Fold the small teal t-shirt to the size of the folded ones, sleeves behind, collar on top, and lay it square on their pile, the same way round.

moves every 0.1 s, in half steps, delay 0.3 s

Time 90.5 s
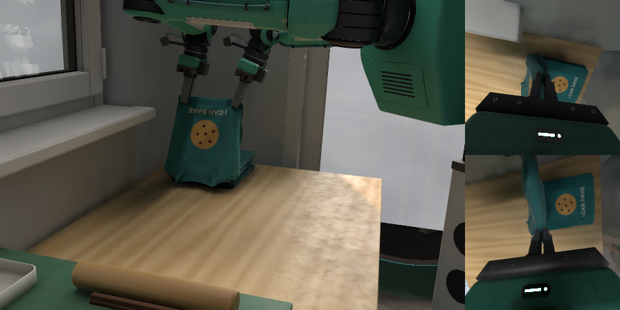C516 R506564587465594503528508596006e612510620 L470565598481598498528507596007e461495509

R510516519497502501500 L510514519
R509516517497500501500 L509514517497500501500
R508514514497500501500 L508514514
R507510513497500501500 L505510512499500502500
R506508510 L506508510499500502500
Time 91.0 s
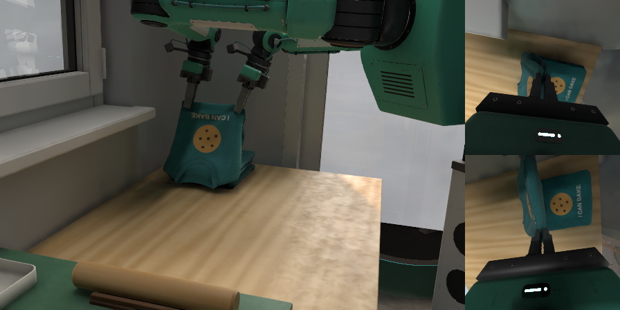C516 R507568593465593500528510595006e616513622 L472569603481598495528511595007e464497517

R505504507499500502500 L507504508
R506504506 L504502505
L503500502
hold
hold
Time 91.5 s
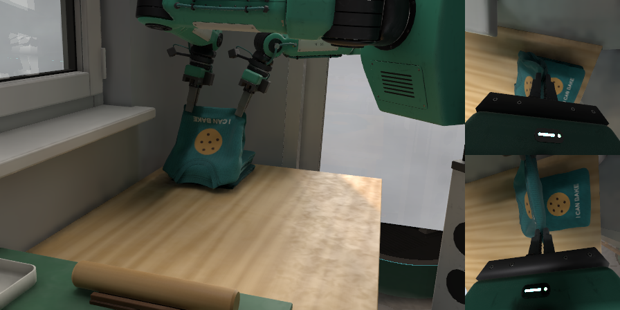C516 R508571596464593499528512595006e618515623 L473572606480598494528512595007e465498521

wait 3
R504496500
hold
R504498500
hold
hold
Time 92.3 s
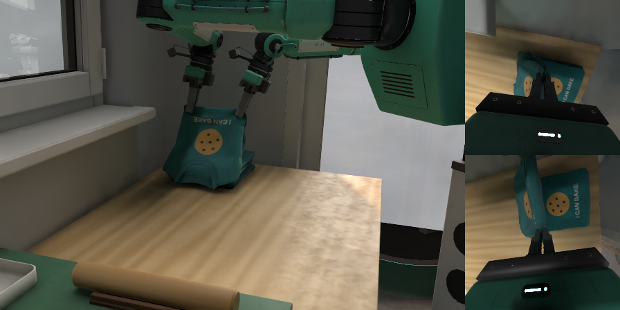C516 R509571596464593499528512595006e618515623 L473572606480598494528512595007e465498521

hold
R504500500 L503500502497500501500
R504502505498500499500 L504502505
R505504507497500501500 L505504507
R506506510 L507506508
R507508511497502501500 L507508511499500502500
R508510514 L507510516497500501500
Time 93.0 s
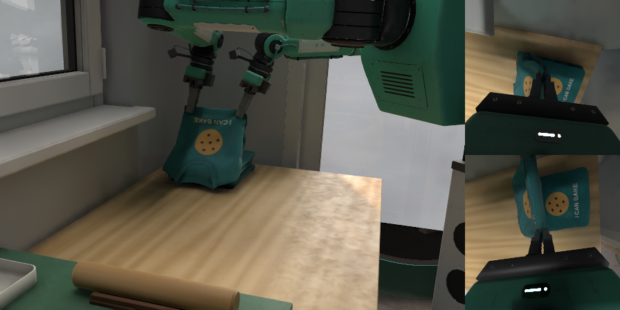C516 R509572597464593498527513595006e619516623 L473573607480598493528513595007e466499523

R508514518497500501500 L508512518497502501500
R509516521497500501500 L510514519496502502500
R510516519497500501500 L510516519
R508516518497500501500 L510516519497500501500
R508516518 L508516518
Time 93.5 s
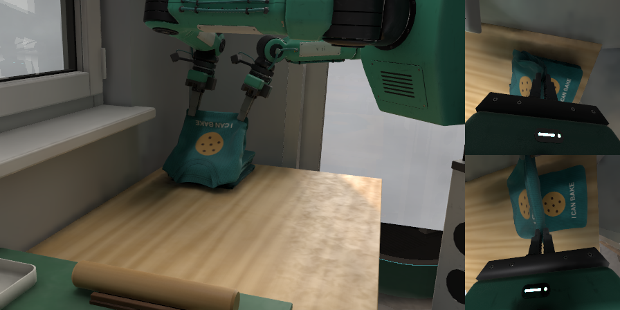C516 R510576602464593496528515595006e622519624 L475577612479597491528515595007e469501529

R510516519499500502500 L508516518499500502500
R510516519496500502500 L510516519499500502500
R510518519 L510516519497500501500
R508518518 L508518518497500501500
R508518518497502501500 L508518518
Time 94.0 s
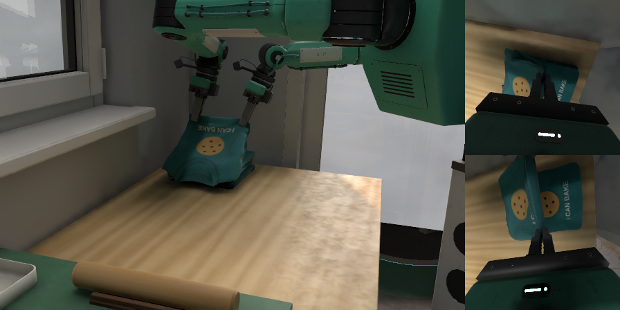C516 R512581607463593494527517595006e625522625 L476582617478597489528517594007e473504535

R509518517 L509516517499500502500
R511518518 L509516517496500502500
R508518518499500502500 L509518517e527510534
R508518518 L508518518
R509518517497500501500 L508518518
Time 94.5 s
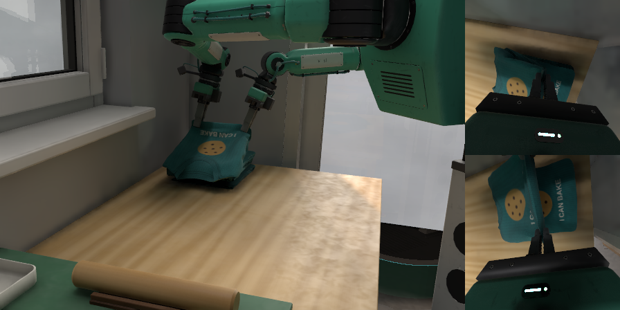C516 R513587613462592492528519594006e627525625 L478588623478596486527520594007e477508542

R509520517 L509520517497500501500
R508518518 L509518517
R510516519 L509516517
R511516518 L509514517
R509516517 L509514517
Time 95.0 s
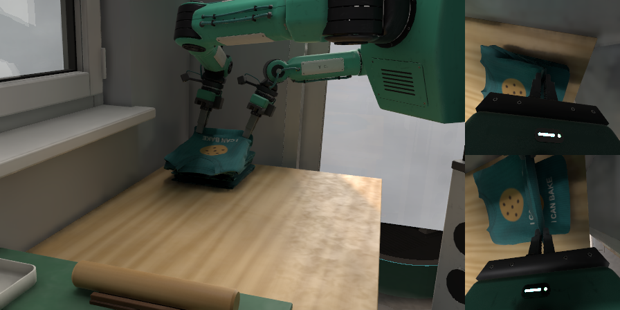C516 R515592618462592491528521594006e629528625 L480593628478596484527522594007e483511548

R507514516 L507514516
R508512514 L507512513
R507510511 L507510511
R506508510 L506508510
R505506507 L505506507
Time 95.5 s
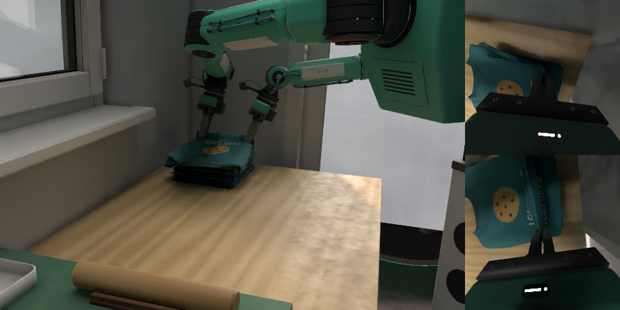C516 R516597623462592491528521594006e630530624 L481598633477596484527522594007e488514553

R505506507 L503506506
R505504507 L504504505
R504502505 L505502503
hold
L503498499
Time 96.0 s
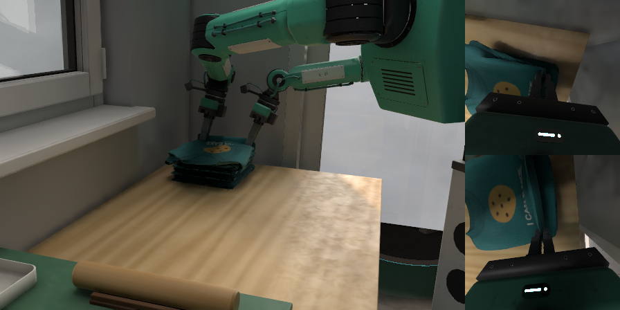C516 R517599625462592491528521594006e630532624 L482601635477596484527522594007e492517556

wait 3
R502496497 L502494497
R500492496 L501490494
R499488493 L499488493
R500484491 L499486493503500499500
R500482488 L499482490
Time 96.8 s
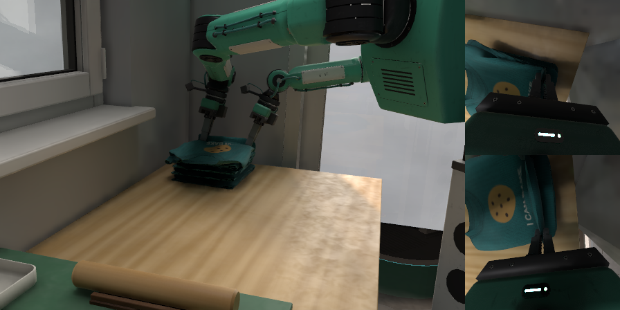C516 R517599625462592491528521594006e630532624 L482600635477596484527522594007e491516555

R498480487502500501500 L498478487
R498478487 L499478486
R499476486 L498476483
R498474483501500498500 L496472482503500499500
R496470479 L496468482e481480485
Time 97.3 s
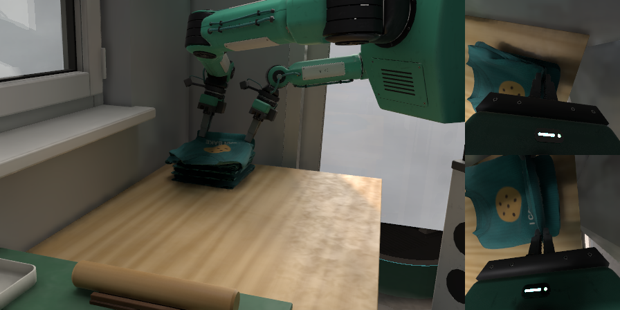C516 R516594622462592492528520594005e630529625 L481595632478596486527520594007e487513552

R494468478503500499500 L495468481503500499500e483480486
R496468479 L497468480e486480485
R497466480502500501500 L497466477503500499500e481486480
R497466477502500501500 L497466477e482484478
R497468477503500499500 L497468477
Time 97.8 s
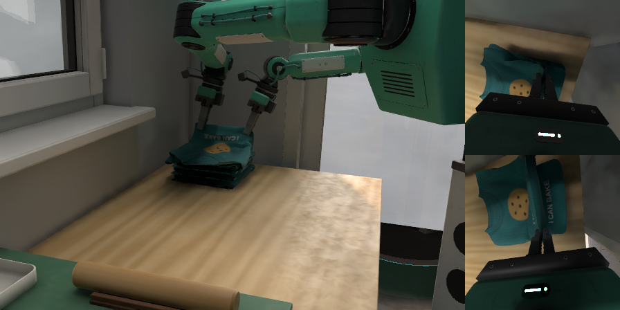C516 R515587617463592493528518594005e628525625 L479588628478597488528518594007e481508546

R494468478 L496468479501500498500
R497468477503500499500 L495468476503500499500
R495466476 L495466476503500499500
R497466477502500501500 L497466477503500499500
R497466477502500501500 L498466478
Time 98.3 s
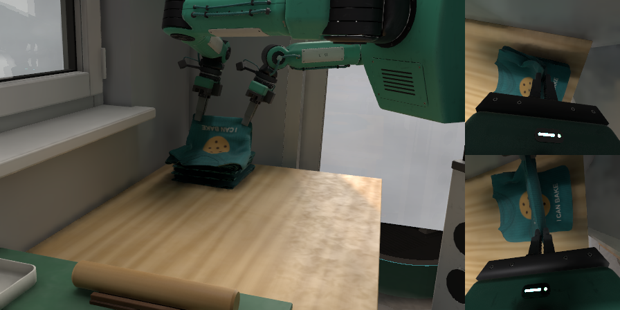C516 R513578611463593496528515595005e626520626 L477579621479597491528515595007e475503538

R497466477504500500500 L497464477501500498500
R496466479504500500500 L497464477502500497500
R497464477503500502500 L495466476
R497464477503500502500 L498466476504500498500
R497466477503500502500 L499464477
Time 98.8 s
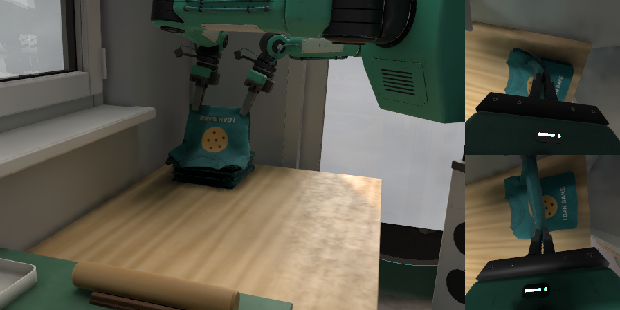C516 R511570606462593498528513595006e624515625 L476571616481598492528513595007e470499531

R496466475503502502500 L498466476502500497500
R496468475504502505500 L496468475e491484479
R495470476504500505500 L496470475502500497500
R495472476505500503500 L496470475
R494472474503500502500 L496472475502500497500
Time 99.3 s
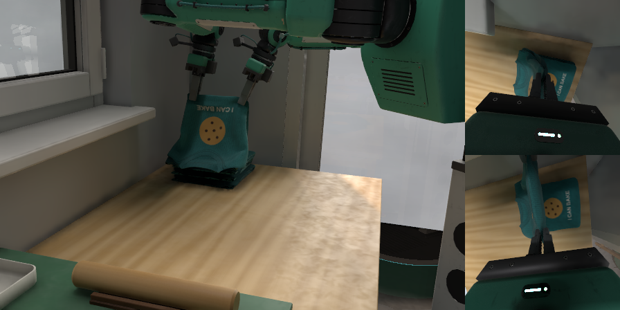C516 R509561599460592502528510595006e621510625 L474562609483598495528510595007e466495523

R496476470502500504500 L495476472502500497500
R495478472504502505500 L495480472502500497500
R494480474504502505500 L496480470502500497500
R493482471504500505500 L496480470500500496500
R494482469504500505500 L496482470500500496500
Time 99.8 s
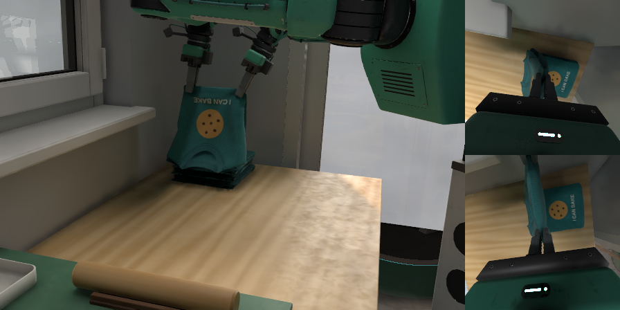C516 R507555593457590506528507596006e618506624 L473557603486599497528507596007e463493514

R494484469504500505500 L494484469502500497500
R493484468504500505500 L494484467502500497500
R494484467506500506500 L495484465500498496500
R494484467505500507500 L495486468501500494500
R494486469505500507500e484486491 L494486469501500494500
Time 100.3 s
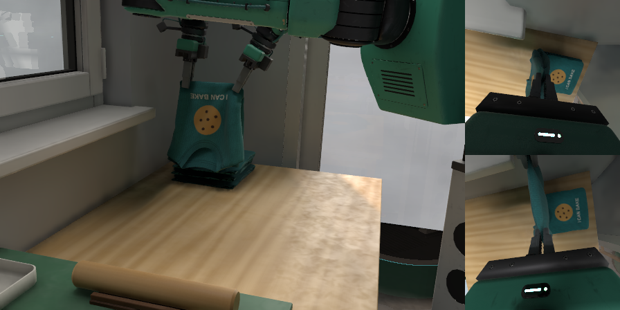C516 R504551584453588509528505596006e614504621 L470552594490600499528504596007e460492504

R493490471504500505500e484488488 L494488469500500496500e496496475
R495490472504502505500 L496490470500500496500
R496490475503502506500 L496490475
R496496475503500506500 L497494473500500496500
R495492476 L497492477500500496500
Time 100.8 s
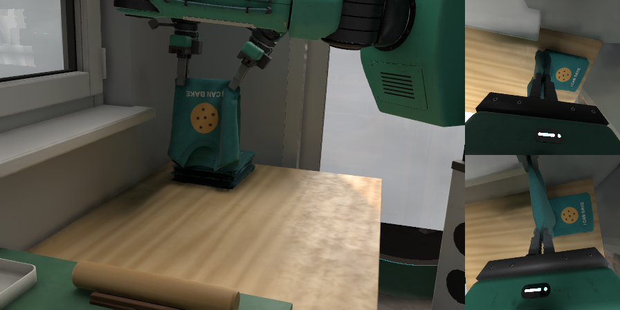C516 R502548576449585513528502596006e610501619 L468549586495600499528502596007e458491495

R496494479502500504500 L498494478
R496494482504500505500 L499494481499500497500
R499496481504500505500 L498494483500500496500
R500496484 L498496483
R499496486501500503500 L500496484501500498500
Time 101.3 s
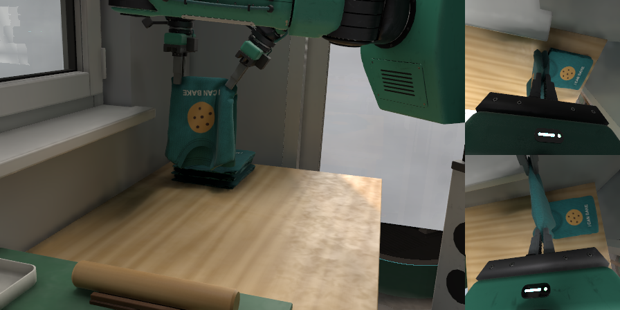C516 R500547570445582515528501596005e607500616 L467548580498600499528501596007e458492489

R499496490501500503500 L500496488
R500496491501500503500 L500496491
hold
hold
hold
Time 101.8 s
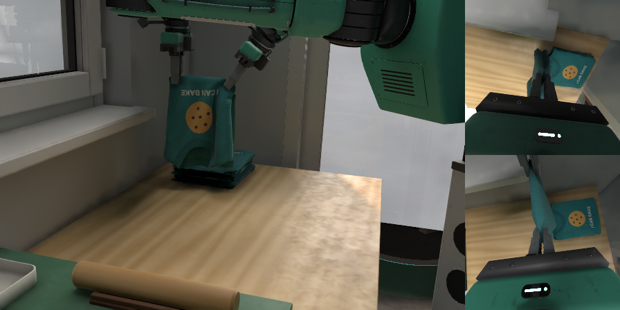C516 R500547567444581516528500596005e605500615 L466548577500600500528500596007e457493485

hold
hold
hold
hold
hold
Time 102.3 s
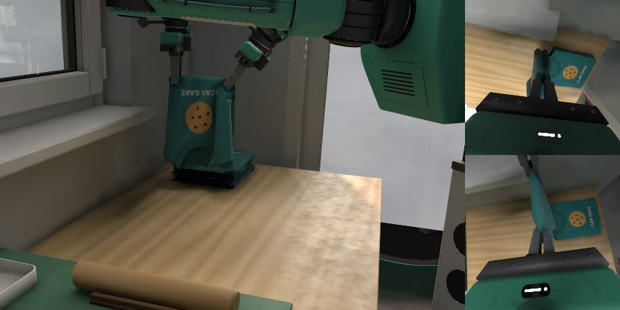C516 R499547567443581516528500596005e605500615 L466548577500600500528500596007e457493485

hold
hold
hold
hold
R503502499 L503500499
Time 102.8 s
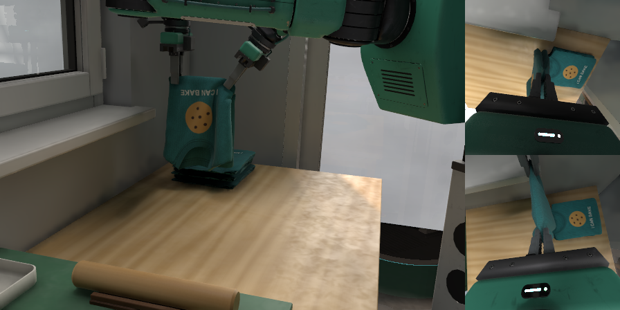C516 R500547567443581516528500596005e605500615 L466548577500600500528500596007e457493485

R503504502 L503504502
R502508504 L502508504
R503512506501502498500 L503512506
R504516509 L502514508501500498500
R504518509 L504516509
